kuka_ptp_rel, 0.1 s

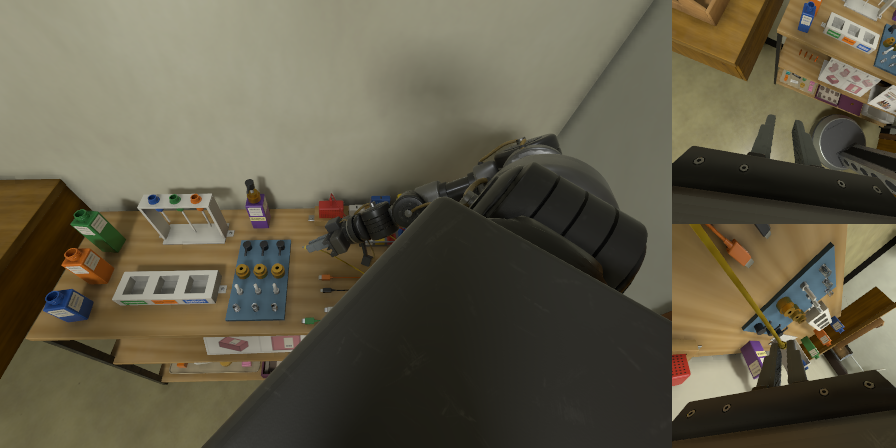R joints 7 66 -54 107 -2 -7 -105, 438 -336 135, 63 50 -60, -36 87 34, 9. L joints 76 89 -77 105 -61 11 71, 454 534 357, 40 -30 -87, -60 -80 0, 25. Torso joints 906. Base. Head -48 53. Camera 99 -55 814, 40 -45 -80, -74 -67 0

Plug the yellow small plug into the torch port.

R: PTP_REL {A1 -0.39, A2 2.63, A3 1.40, A4 2.74, A5 -1.42, A6 -2.15, A7 11.61}
R: GRIP(0.0)
L: PTP_REL {A1 -0.01, A2 0.05, A3 -0.01, A4 0.03, A5 0.04, A6 0.02, A7 -0.02}
